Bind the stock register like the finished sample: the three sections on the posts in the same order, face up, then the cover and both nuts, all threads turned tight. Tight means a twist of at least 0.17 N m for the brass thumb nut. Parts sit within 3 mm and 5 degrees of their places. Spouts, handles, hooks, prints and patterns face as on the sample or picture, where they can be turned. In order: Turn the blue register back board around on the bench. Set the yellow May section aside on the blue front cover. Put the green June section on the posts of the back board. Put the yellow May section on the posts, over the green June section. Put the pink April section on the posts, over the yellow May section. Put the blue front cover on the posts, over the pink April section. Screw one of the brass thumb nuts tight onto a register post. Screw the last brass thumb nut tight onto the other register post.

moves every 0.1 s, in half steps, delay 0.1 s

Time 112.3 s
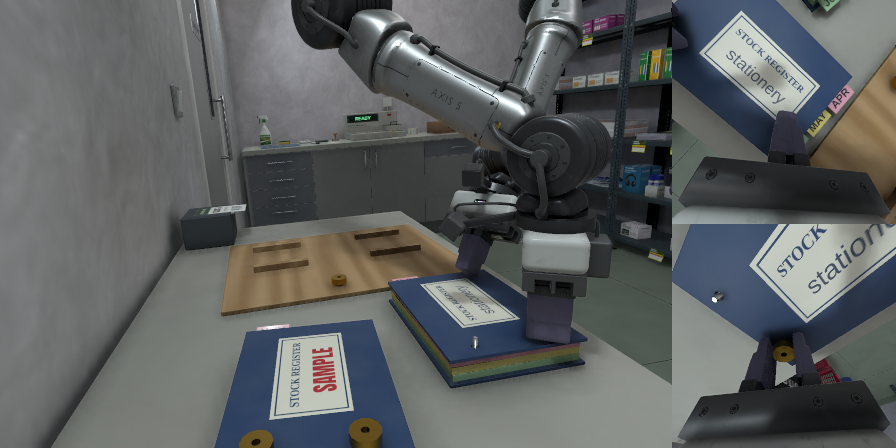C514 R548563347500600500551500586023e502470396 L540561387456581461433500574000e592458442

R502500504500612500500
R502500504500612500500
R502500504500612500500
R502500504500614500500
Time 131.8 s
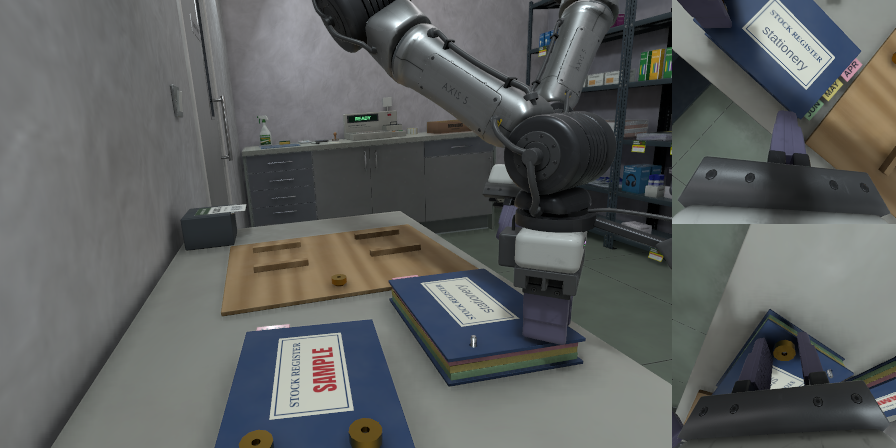C514 R549563348500600500444500417031e508468400 L556553392457581461433500574000e609450447

R498494500500500500506 L512496503
R498482500e488516521 L543486512
R502478502e492514525 L557484517
R504486502e491510513 L537490511
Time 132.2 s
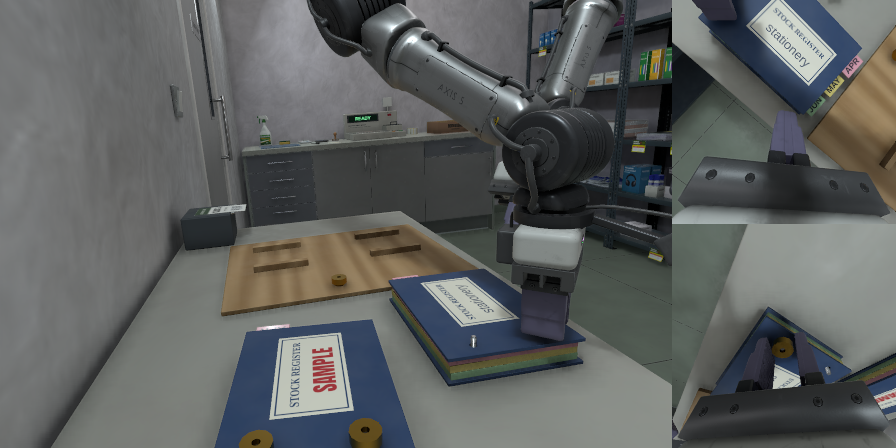C514 R548561348500600500444500417028e507470402 L560552393456581461433500574000e611448447

Re490506499
R494500497500500500506 L498500498
R490488503e478518516 L518494504
R481470508500496500500e466532537 L539488512
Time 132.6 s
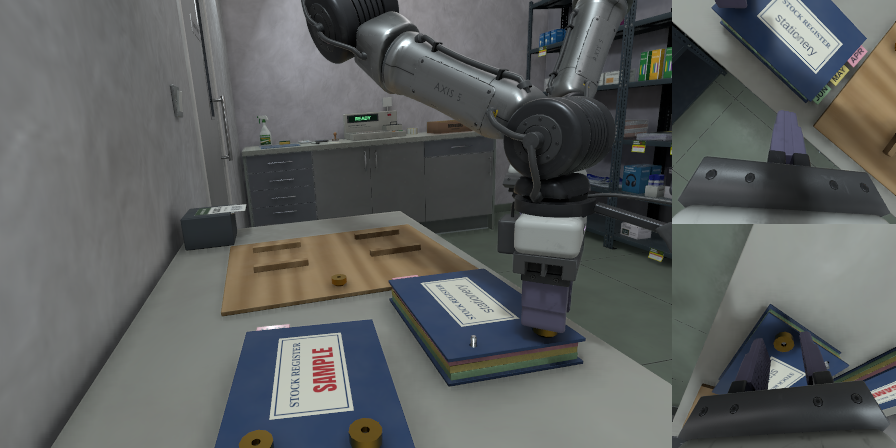C514 R548559348500600500444500417040e505472404 L564550394456581461433500574000e614446448

R456466520500492500500e441546553 L539488512
R435472530500486500500e428550564 L525494508
R422482537500484500500e430542564 L506498503
R429488534500486500503e440532557
